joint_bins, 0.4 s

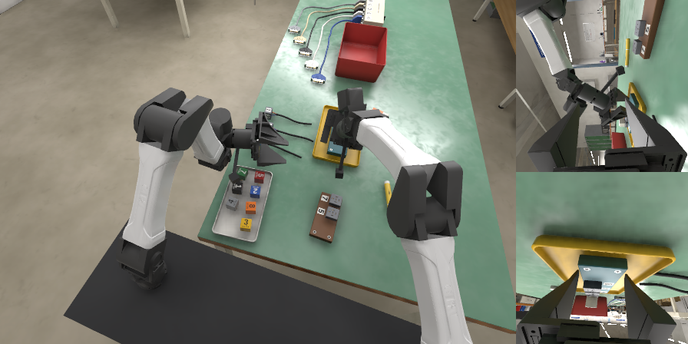R joints 27 65 45 33 104 19, 623 -38 23, 62 5 -78, -7 100 1, 75. L joints 2 46 123 -82 18 95, 452 108 123, 27 -96 2, -3 -2 -100, 75. Camera 20 24 693, 51 19 -84, 34 -94 0

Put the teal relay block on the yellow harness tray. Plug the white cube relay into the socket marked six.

128 129 130 125 128 128 176 128 128 128 128 128 128 254
